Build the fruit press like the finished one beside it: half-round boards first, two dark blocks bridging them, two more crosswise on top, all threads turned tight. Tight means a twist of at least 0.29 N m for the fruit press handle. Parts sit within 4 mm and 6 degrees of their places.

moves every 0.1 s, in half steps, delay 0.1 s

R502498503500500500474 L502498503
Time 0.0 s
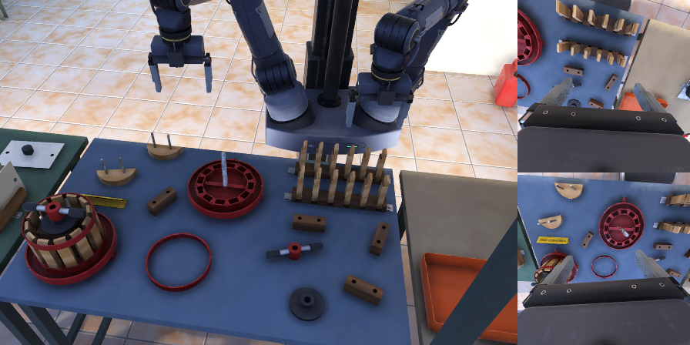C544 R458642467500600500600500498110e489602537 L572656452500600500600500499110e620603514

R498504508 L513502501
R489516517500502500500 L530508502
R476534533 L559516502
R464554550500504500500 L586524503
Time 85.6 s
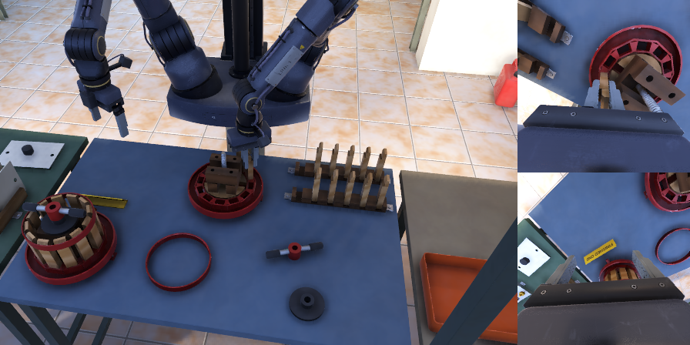C544 R406672469500600501580500439100e414571534 L497706468501600500407501464015e547590487

L501492502
L501476502
L501450502500498500500
L504424502500496500500
L510422501500484500511
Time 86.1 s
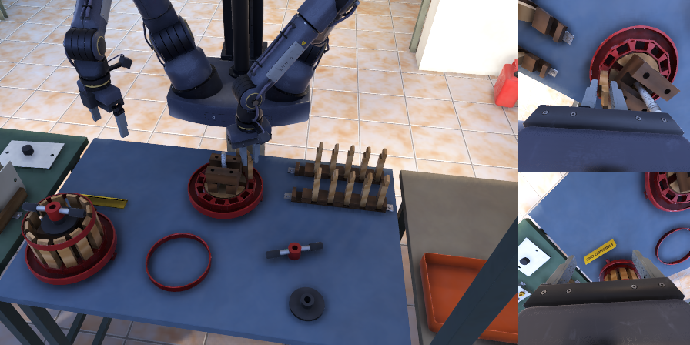C544 R406672469500600501580500439100e414571534 L497699468501600500407501463019e550586492

L522442497501466502500
L533472495501448502500
L543492493500432500500
L549502491500424500500
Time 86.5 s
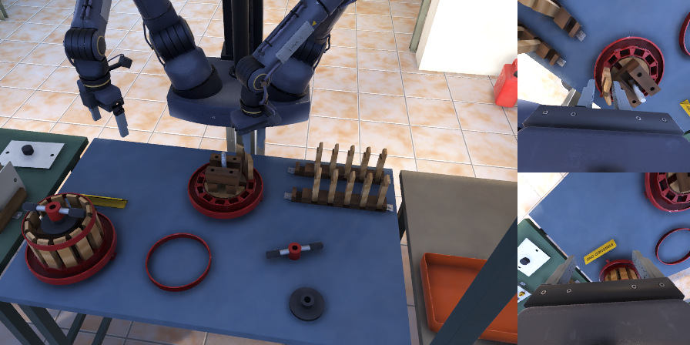C544 R406672469500600501580500439100e414571534 L503689467500600501425500434030e554581500

L549506491500422500500
L551506490500422500500
L549506491500420500500
L550506493500422500500
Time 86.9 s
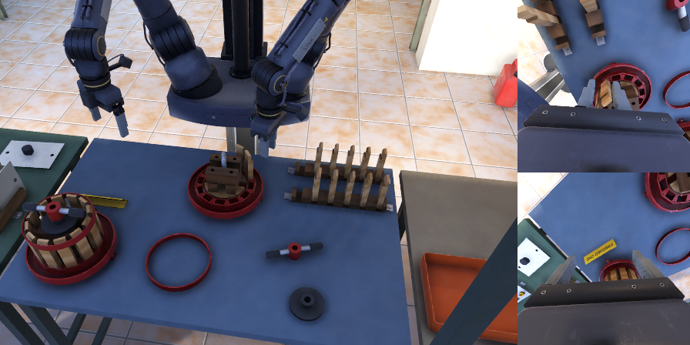C544 R406672469500600501580500439100e414571534 L512690465499600500464500407030e556579504

L549506491500422500500
L549506491499422498500
L549506491499420498500
L549504491500424500500
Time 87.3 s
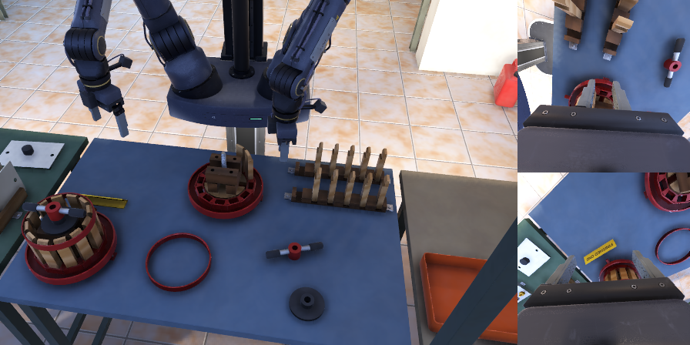C544 R406672469500600501580500439100e414571534 L523692462500600500527500404030e557578507

L549504491500422500500
L551506490500420500500
L549506491500420500500
L549506491500422500500
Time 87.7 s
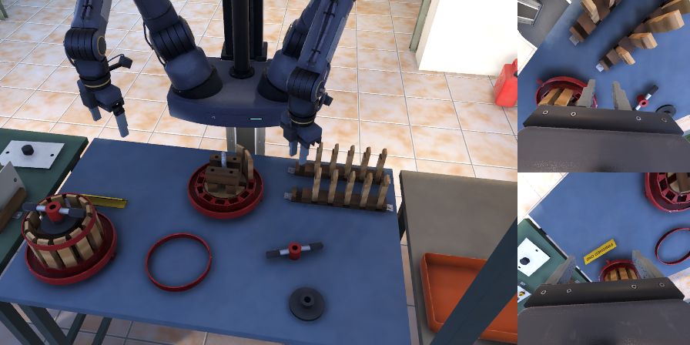C544 R406672469500600501580500439100e414571534 L532693460499600500569500428030e558577508

L548504492500424500500
L543504493499432498500
L537504494499442498500
L524506496500460500500
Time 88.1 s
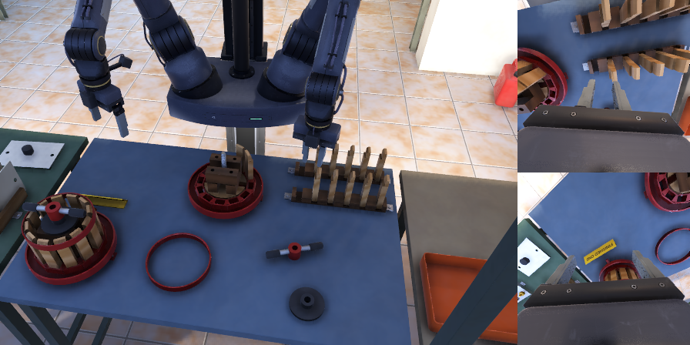C544 R406672469500600501580500439100e414571534 L542694459500600500596500470030e558577508

L515510497500478500500
L507510500500492500500
hold
L499500503500500500500
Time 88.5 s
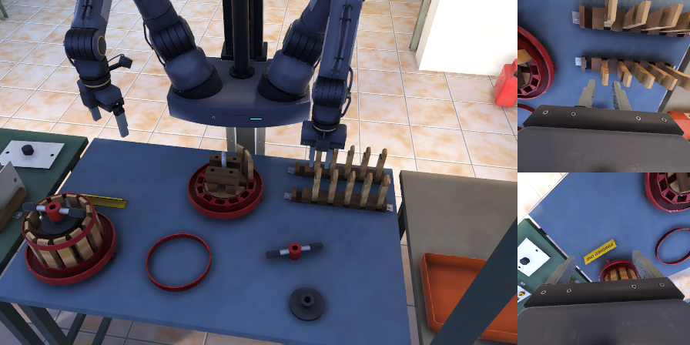C544 R406672469500600501580500439100e414571534 L544696458500600500599500485030e558578507

hold
hold
L501516502
L501536502
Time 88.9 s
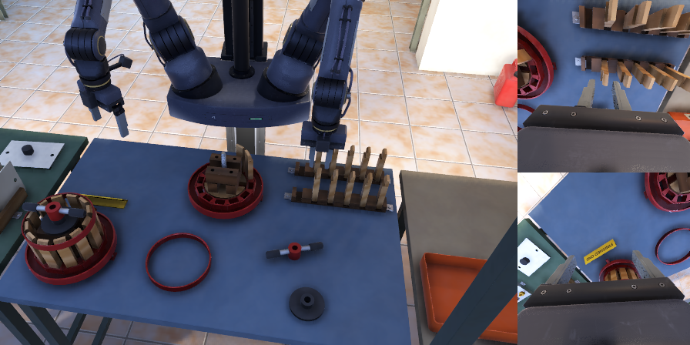C544 R406672469500600501580500439100e414571534 L544697458500600500599500485030e558578506

L501558504
L499564503
L501556504
L501534502500500500470
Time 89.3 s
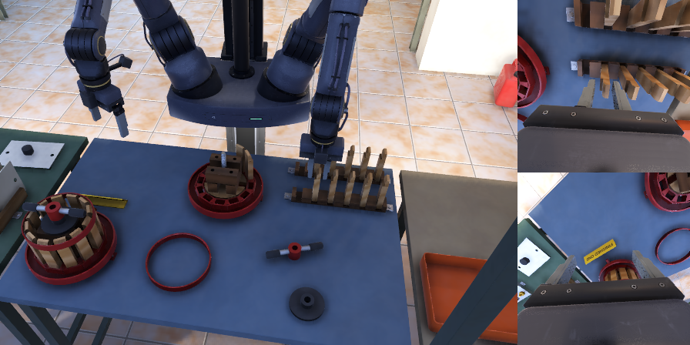C544 R406672469500600501580500439100e414571534 L544709458500600500599500485030e556584497

L501516502
L501506502
L501502502
hold
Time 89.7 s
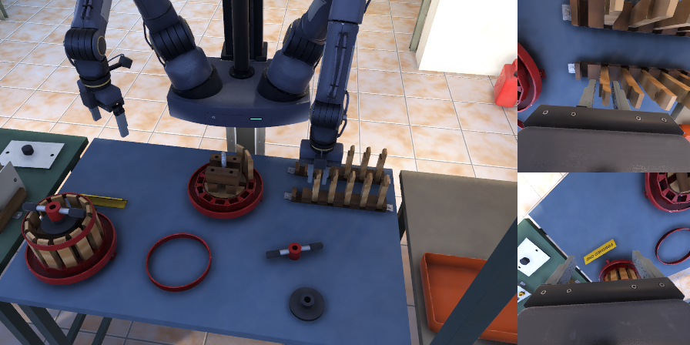C544 R406672469500600501580500439100e414571534 L544712458500600500599500485016e555585495

hold
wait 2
L499484503
L498464501500504500500
L491444501500516500500
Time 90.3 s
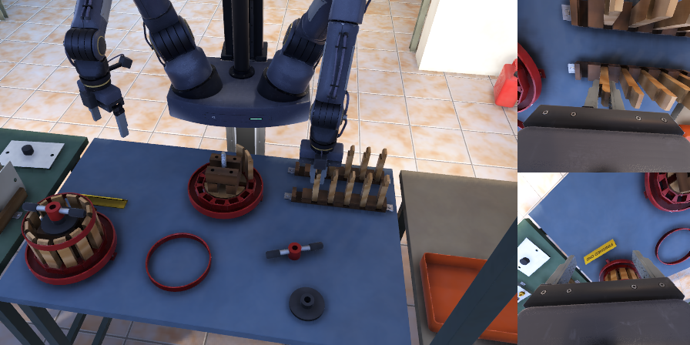C544 R406672469500600501580501439100e414571534 L544710458500600500599500485015e556583498

L482436502500532500500
L471450503500554500500
L464472504500570500500
L462490504500576500500
